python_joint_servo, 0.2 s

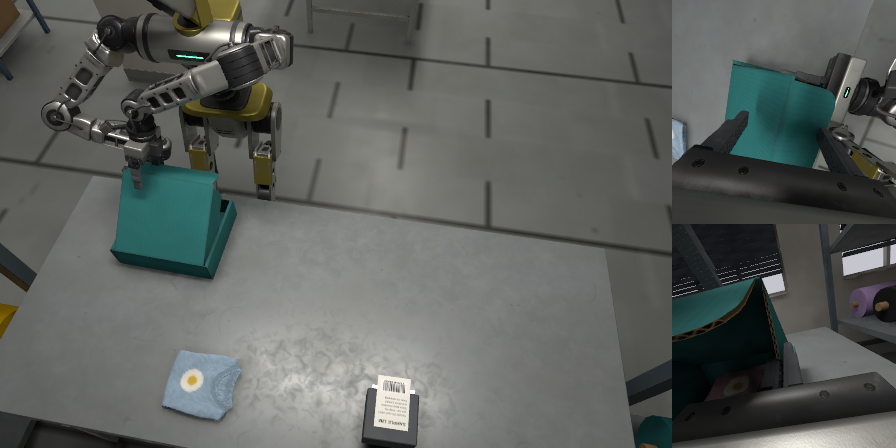R joints 44 42 -107 119 -62 -97 108, 413 -149 124, 99 -5 12, -5 -100 1, 2. L joints 121 2 -114 103 103 -55 3, 385 -81 209, 23 -15 -96, -97 2 -23, 95. Torso joints 426. Base. Camera 1108 530 1207, -53 -7 -84, -14 99 0
right.servo_j([0.764, 0.734, -1.863, 2.075, -1.075, -1.696, 1.879])
right.gripper.move(0.002)
left.servo_j([2.118, 0.029, -1.989, 1.795, 1.802, -0.967, 0.053])
left.gripper.move(0.095)
torso.move(0.426)
base.move(0.000, 0.000, 0.000)

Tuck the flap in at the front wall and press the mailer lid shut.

right.servo_j([0.766, 0.737, -1.859, 2.085, -1.065, -1.693, 1.877])
right.gripper.move(0.000)
left.servo_j([2.103, 0.016, -2.011, 1.791, 1.772, -0.950, 0.068])
